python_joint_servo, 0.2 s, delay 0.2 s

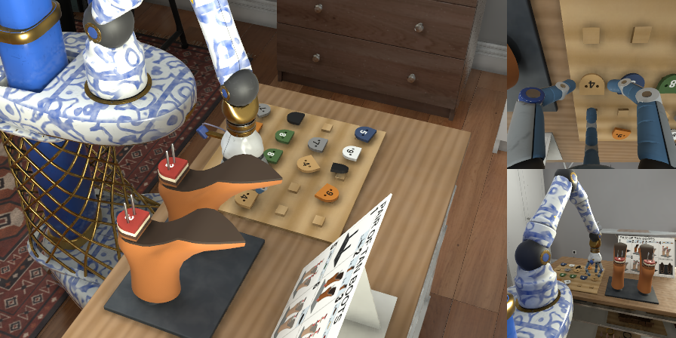R joints 12 30 -12 118 12 31 -90, 453 -152 65, 1 0 -100, 55 84 0, 55, tips 0 -35 146, 31 18 147, -31 18 147. Torso joints 445. Base. Camera 882 -1193 1100, -27 70 -66, 94 35 -2
arm.servo_j([0.216, 0.532, -0.203, 2.063, 0.218, 0.542, -1.570])
arm.gripper.move(0.055)
arm.move_thumb(0.000, -0.035, 0.146)
arm.move_index(0.031, 0.018, 0.147)
arm.move_middle(-0.031, 0.018, 0.147)
torso.move(0.445)
base.move(0.000, 0.000, 0.000)

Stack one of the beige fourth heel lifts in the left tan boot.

arm.servo_j([0.226, 0.560, -0.192, 2.056, 0.224, 0.520, -1.576])
arm.move_index(0.030, 0.017, 0.146)
arm.move_middle(-0.030, 0.017, 0.147)
